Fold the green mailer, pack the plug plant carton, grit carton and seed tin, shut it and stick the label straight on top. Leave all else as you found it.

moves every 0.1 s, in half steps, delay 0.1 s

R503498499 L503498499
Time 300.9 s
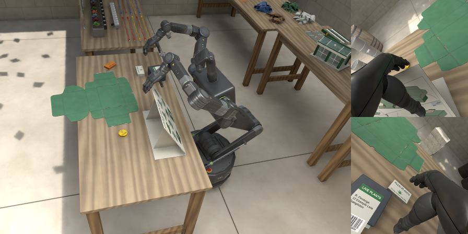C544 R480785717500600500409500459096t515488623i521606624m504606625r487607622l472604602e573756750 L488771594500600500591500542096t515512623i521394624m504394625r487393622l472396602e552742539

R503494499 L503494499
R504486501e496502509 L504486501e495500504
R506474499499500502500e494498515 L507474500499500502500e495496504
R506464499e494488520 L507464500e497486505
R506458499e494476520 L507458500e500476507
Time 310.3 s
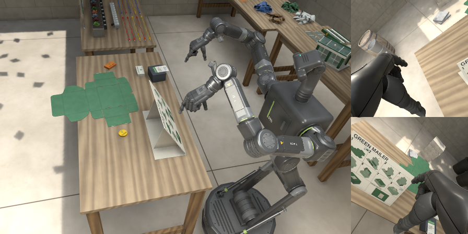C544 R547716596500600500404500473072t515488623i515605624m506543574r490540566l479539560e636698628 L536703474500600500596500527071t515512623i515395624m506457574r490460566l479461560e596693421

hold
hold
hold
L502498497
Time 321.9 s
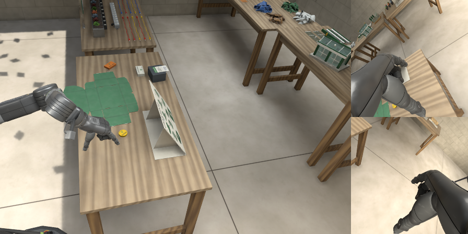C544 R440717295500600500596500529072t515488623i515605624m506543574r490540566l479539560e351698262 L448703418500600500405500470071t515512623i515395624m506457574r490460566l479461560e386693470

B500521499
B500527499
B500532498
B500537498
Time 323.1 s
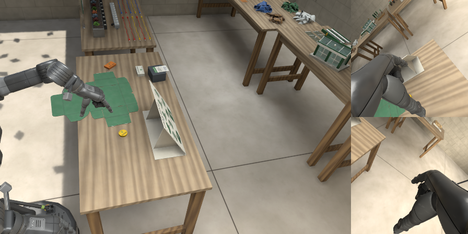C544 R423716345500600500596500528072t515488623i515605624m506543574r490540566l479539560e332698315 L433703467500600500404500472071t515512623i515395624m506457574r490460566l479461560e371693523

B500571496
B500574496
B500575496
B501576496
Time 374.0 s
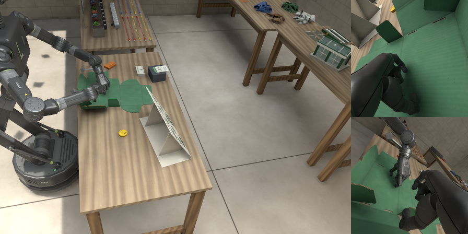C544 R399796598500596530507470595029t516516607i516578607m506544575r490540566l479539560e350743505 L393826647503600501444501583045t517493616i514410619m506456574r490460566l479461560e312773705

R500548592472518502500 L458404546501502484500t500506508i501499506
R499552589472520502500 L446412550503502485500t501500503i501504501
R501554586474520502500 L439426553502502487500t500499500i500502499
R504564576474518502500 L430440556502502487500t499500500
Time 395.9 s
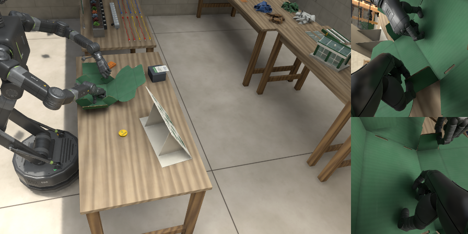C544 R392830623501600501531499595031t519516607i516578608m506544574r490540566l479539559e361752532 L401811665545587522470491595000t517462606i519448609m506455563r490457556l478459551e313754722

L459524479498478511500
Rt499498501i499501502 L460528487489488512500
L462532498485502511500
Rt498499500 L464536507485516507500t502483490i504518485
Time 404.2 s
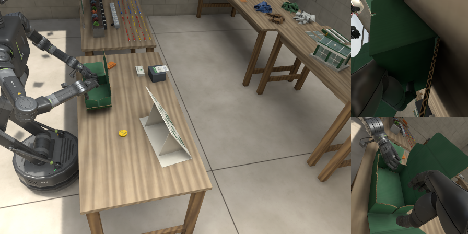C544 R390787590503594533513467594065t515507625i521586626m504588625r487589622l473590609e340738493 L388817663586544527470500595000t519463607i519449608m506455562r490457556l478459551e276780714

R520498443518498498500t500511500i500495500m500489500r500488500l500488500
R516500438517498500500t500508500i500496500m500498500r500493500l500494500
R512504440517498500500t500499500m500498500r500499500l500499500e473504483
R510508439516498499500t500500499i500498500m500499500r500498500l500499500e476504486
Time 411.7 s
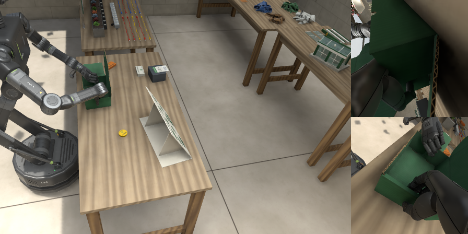C544 R395819603495600499467499594018t516535623i521568626m504568625r487567622l473563610e355759528 L387817663586543527470500595000t517462607i519449609m506454562r490457556l478459551e274781714

Rt502522491i499483495r500496499
hold
Rt503523490i500481494m500490497
Rt503525489i499480494m500489497l500497499
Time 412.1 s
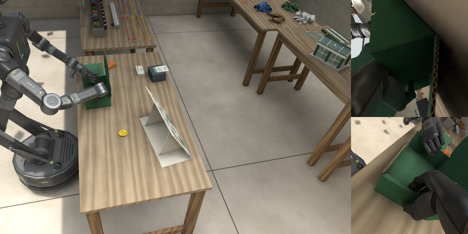C544 R395819603495600499467499594018t516535623i521568626m504568625r487567621l473563610e355759528 L387817663586543527470500595000t517462607i519449609m506454562r490457556l478459551e274781714

hold
Rt503527487i499479493
hold
R501500496
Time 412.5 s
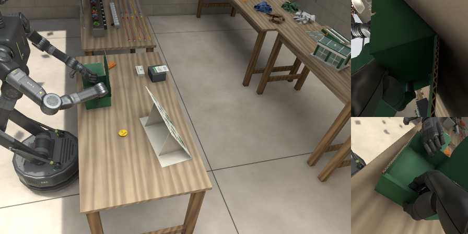C544 R395819602495600499467499594015t516536622i522566625m504566625r487565621l473562609e355759528 L387817663586543527470500595000t517463607i519449609m506454562r490457556l478459551e274781714

hold
Rt503527488i498481494m500491497r501497499
hold
hold
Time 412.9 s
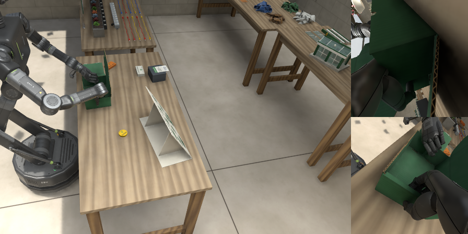C544 R395819602495600499467499595010t516539622i521564625m504564625r488564620l473561609e355759528 L387817663586543527470500595000t517463607i519449609m506454562r490457556l478459551e274781714

Rt504526487i500481494m500491497r500498500
hold
Rt504525488i500483494m500492498r500499500
hold
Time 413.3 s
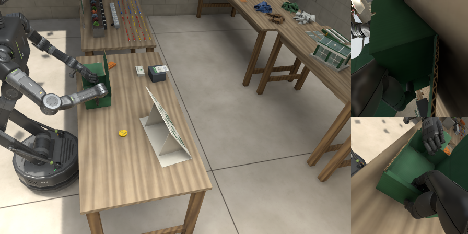C544 R395819602495600499468500595004t516542621i522560625m504560625r488562620l473560609e355759528 L387817663586543527470500595000t517463607i519449609m506454562r490457556l478459551e274781714

Ri498483494r500498500
hold
Rt502516493i499490496m501496498r500499500
Rt500503499i500498499m500499500r500501500
Rt500499500i501501500m500501500r500502500l500501500
Rt500499500i501502500m500502500r500503500l500502500
Rt500499500i501502500m500503500r500503500l500503500
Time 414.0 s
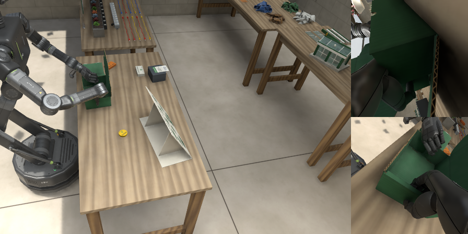C544 R395819602495600499468499595007t515539622i522561625m504561625r488562621l473561609e355759528 L387817663586543527470500595000t517463607i519449609m506454562r490457556l478459551e274781714

Rt500499500i500503500m500503500r500503500l500504500
Rt500490500i500507500m500507500r500508500l500509500
Rt500486501i499506500r500507501
Rr500504501
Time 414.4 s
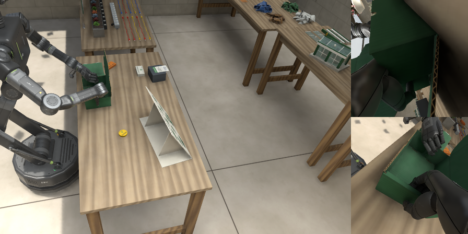C544 R395819602495600499468500595018t515534622i522566625m504566625r488568621l473568609e355759528 L387817663586543527470500595000t517463607i519449609m506454562r490457556l478459551e274781714

Rt500494501r500500501
R499488502t500498501i499501500l500501501
R501460506
R503432507
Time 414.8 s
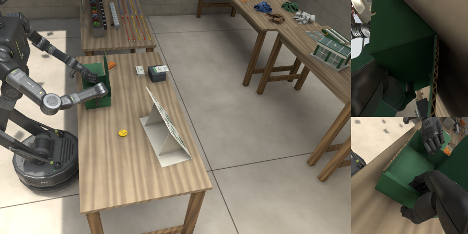C544 R395818602495600499468500595030t515525624i521569625m504569625r488570622l473572609e356758528 L387817663586543527470500595000t517463607i519449609m506454562r490457556l478459551e274781714

R502418504
R502428494
R504454481500500500500
R507478473
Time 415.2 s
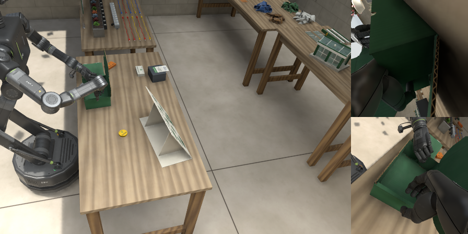C544 R396803602495600499468500595030t515524624i521569625m504569625r488570622l473572610e357753524 L387817663586543527470500596000t517463607i519449609m506454562r490457556l478459551e274781714

hold
hold
hold
hold
R500498500
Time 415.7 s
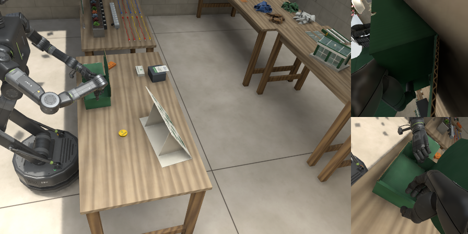C544 R397802599495600499468500595030t515524624i521569625m504569625r488570622l473572610e357752523 L387817663586543527470500596000t517463607i519449609m506454562r490457556l478459551e274781714

hold
R499498497
hold
hold
hold
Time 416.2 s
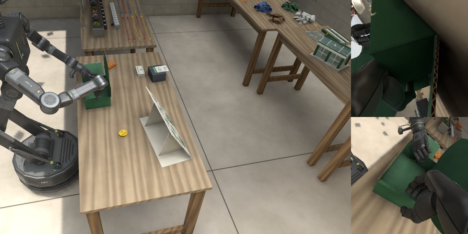C544 R397802599495600499468500595030t515524624i521569625m504569625r488570622l473572610e357752523 L387817663586543527470500596000t517463607i519449609m506454562r490457556l478459551e274781714

R496508499 L496504502t500488492i502511492
R494516498 L496500502t500498499i500502499
R495520497 Lt500501500i500499500
R498518499 L497498501t500502500i499498501
R498518499 L498492499t500502499i500498500
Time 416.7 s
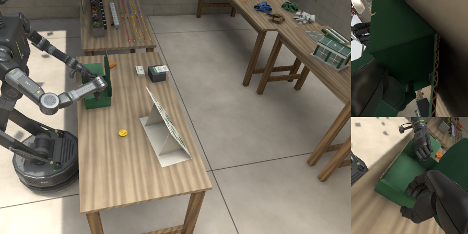C544 R396805598495600499468500595030t515524624i521569625m504569625r488570622l473572610e356754523 L387817663587542527470500596000t518464607i519448609m506455562r490457556l478459551e273781714

R499518497 L498482499501500496500t500503499i500497500
R500524493m500502502 L495476497490490500500t500507501i499491499m500500502r500502502l500501501
R501528491 L490474493478482504500t499510501i498486499m500501506r500501504l500501503
R501528491 L487474491471476507500t500508501r500502507l501502506
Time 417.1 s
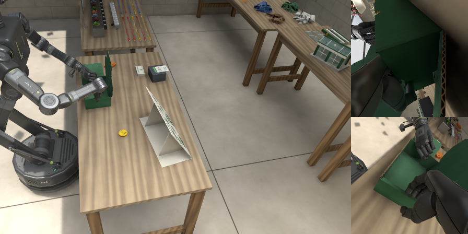C544 R396806599496600500467498594029t515524624i521569625m504567623r488570622l473572610e356755523 L385813663586543529466504594005t517469607i518442609m507455563r490458556l478459551e271783711

R501528491494500501500m500504504 L488474492472476510500t500502499m500500506r500501506l500500504
R501528491 L490476493472476510500m500500506r500501503l500500502
R501526491i500502501m500506505 L490476493472476510500r500500502l500500502
R500518493 L489476495472476510500m500501504r500500502
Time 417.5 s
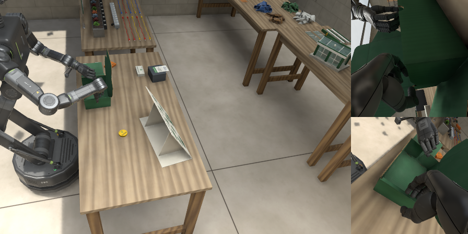C544 R396807599496600501467498594028t515524624i521568625m504566622r488570622l473572610e356755523 L382809662578554532451521584013t517473606i517433608m507456571r490459563l478460556e265788703

R499510494i500503501m499507506e504494498 L489476495472476510500
R499510494m499508506 L489476495472476510500r500500502l501500502
L489476495472476510500
Ri500499500 L488474496472476510500
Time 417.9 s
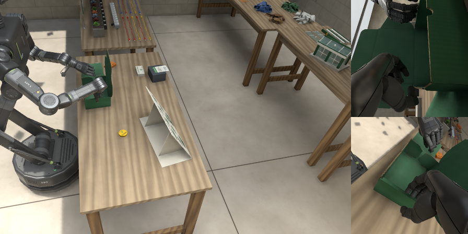C544 R396806598496600500467499594030t515524624i521570626m504568625r488570622l473572610e356754522 L379804661568565532436533569013t517473606i517433608m507457574r490459565l479461558e261793693

Rm499507504 L488476496470476511500
L488476496472476510500r500501501
Rm500508503 L488478496472476510500
L488476496472476510500e497508452
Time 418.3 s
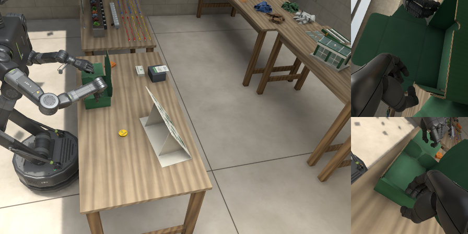C544 R396806598496600500467499594030t515524624i521569626m504568626r488570622l473572610e356754522 L376800660558576528423541549013t517473606i517433608m507457574r490460566l479460559e259796681

L488476496470476511500e506504467
L488476496470476511500e509504480
L489478498472476510500e513504485
L488478499472476510500e515504486
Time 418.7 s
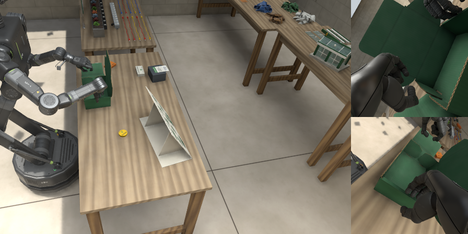C544 R396806598496600500467499594030t515524624i521569626m504569625r488570622l473572610e356753522 L372796659548585520414543526013t517473606i517433608m507457574r490460566l479460559e261796676

L488478499474476509500e515504489
L493486500484484506500e512502494
L498494499493494503500e505500496
hold
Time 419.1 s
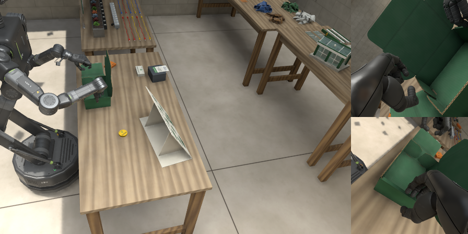C544 R396806598496600500467499594030t515524624i521569626m504569625r488570622l473572610e356754522 L370792658542590513409541508013t517473606i517433608m507457574r490460566l479460559e263797674

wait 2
Lt500501501i500499502m500500501
Lt501507509i499492511m499499512r500501504l500501501
Lt500520517i500477517m498489532r499499524l501503515
Lt499531516i502469514m498461547r497474550l499491538
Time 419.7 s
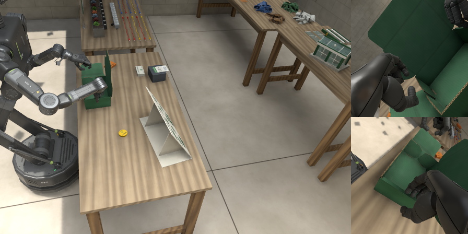C544 R396806598496600500467499595030t515524624i521569626m504569625r488570622l473572610e356753522 L370792658542590513409541508019t518476611i516428615m506457581r490461569l479461560e263797674

Lt498530508i504474505m498441538r497446550l493459547
Lt499521501i504487500m499447519r498435530l491438530
Rm499507503 Lt498510499i503493498m500475503l494447508
Lt499505499m500489499l498472495
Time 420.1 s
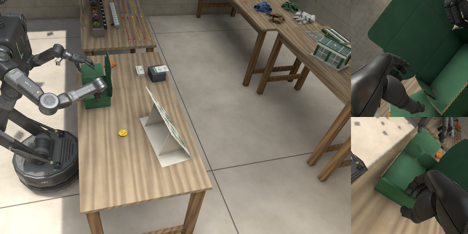C544 R396806598496600500467499595030t515524624i521569626m504569625r488570622l473572610e356753522 L370792658542590513409541508096t516509624i520397625m504399626r487406623l472416609e263797674

Lm500496500r500493499l501490496
L495496514496508499500t500490501i500504500m500505500r500506500l501515504
Rm500507502 L483488535492518497500t500484501i500509500m500512500r500512500l501509504
L474482555489528495500t500485501l500505502
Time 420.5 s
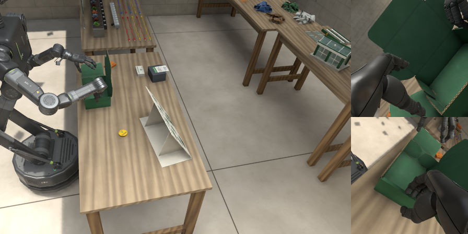C544 R396806598496600500467499594030t515524624i521569626m504570625r488570622l473572610e356753522 L369792659543590510410542511092t515507624i521402626m504398625r487398622l472407607e261796681

L471482563487532494500t499488500i500505499m500512500r500511500l500501501
L473486564487532494500t499488500i500506499m500512500r500512500l500508501
Rm500506503 L473490564487532494500t500487500i500510500m500512500r500512500
R499514497 L475496561489532495500t500495500i500510500m500512500r500512500
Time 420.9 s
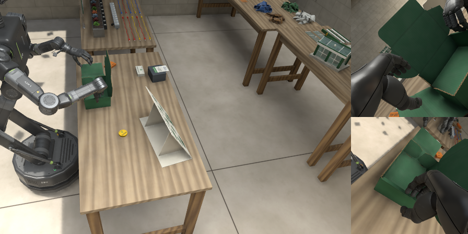C544 R396806598496600500467499595030t515524624i521569626m504570625r488570622l473572610e356753522 L363788671548588493416547526063t515490624i521411626m504414625r487414622l472414609e250781710

L477502557489530495500t500497500i500511500m500505500r500505500l500504500
L482504551489526495500t500498500i500504500m500505500r500504500l500504500
L488504538491520496500i500505500r500502500e509366593
L494506530494512498500m500502500e516408555
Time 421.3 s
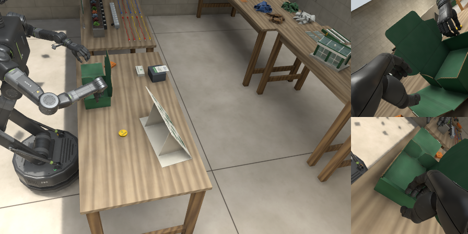C544 R396806598496600500467499595030t515524624i521569626m504570625r488570622l473572610e356754523 L358788682548585478425553539048t515485624i521421626m504422625r487422622l472420609e246753734

Ri500501499 L496508524496510499500t500501500i500501500e502464518
L497508522496510499500t500499500i500501500e487510491
L496506519496510499500
Ri500500501 L493512527495516497500
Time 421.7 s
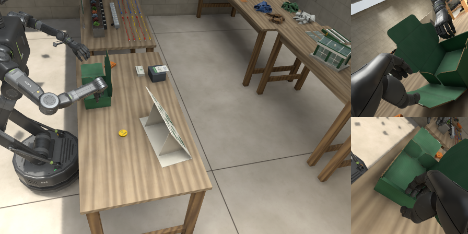C544 R396806598496600500467499594030t515524624i521569625m504570625r488570622l473572610e356754522 L357790687547583471428555542045t515484624i521423626m504424625r487423622l472421609e245751734

L490524539491524496500
L491534548487530494500
L493540549488532492500
L496546548490532493500
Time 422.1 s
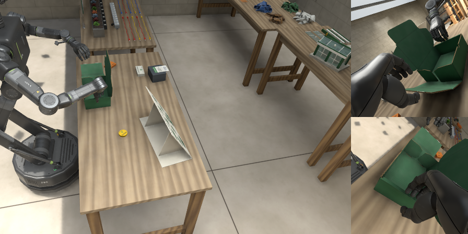C544 R396806598496600500467499595030t515524624i521570626m504570625r488570622l473572610e356754523 L354795695544579458438561550044t515483624i521424626m504424625r487423622l472421609e245767724

L498550542489532495500
Rm500506504 L503554534489532495500
L510558524489532495500
L522554508489532495500
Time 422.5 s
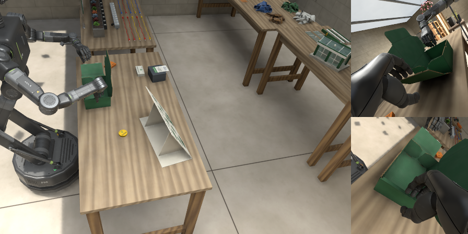C544 R396806598496600500467499595030t515524624i521569626m504569625r488570622l473572610e356754522 L354806702537573442454568557044t515483624i521424626m504424625r487423622l472421609e260774722

L531548487491532496500
L537540472491532496500
Rm499508503 L541538465491532496500
L533526469492524497500
